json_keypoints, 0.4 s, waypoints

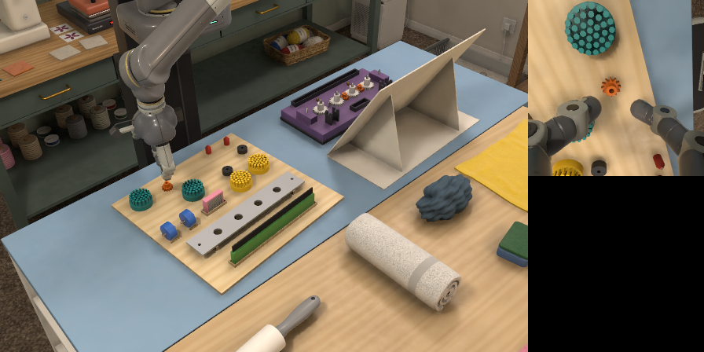R 494 -250 941, -7 2 -100, -98 17 8, 29, tips 0 -27 176, 30 125 157, 0 25 178, -30 125 157. Base. Camera 1562 -632 1808, -65 41 -64, 56 83 -4
{"arm": {"points": [502.9, -252.2, 1060.5, 518.4, -254.0, 939.0, 469.8, -245.6, 942.7], "thumb": [0.0, -27.4, 175.6], "index": [30.3, 124.6, 156.9], "middle": [0.0, 25.4, 178.2], "ring": [-30.3, 124.6, 157.0]}, "base": [0.0, 0.0, 0.000]}

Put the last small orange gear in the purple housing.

{"arm": {"points": [503.5, -251.6, 1014.9, 519.3, -254.0, 893.5, 471.1, -245.5, 897.0], "thumb": [0.0, -27.5, 175.5], "index": [30.3, 124.4, 157.0], "middle": [0.0, 25.5, 178.1], "ring": [-30.3, 124.3, 156.8]}, "base": [0.1, 0.0, 0.000]}
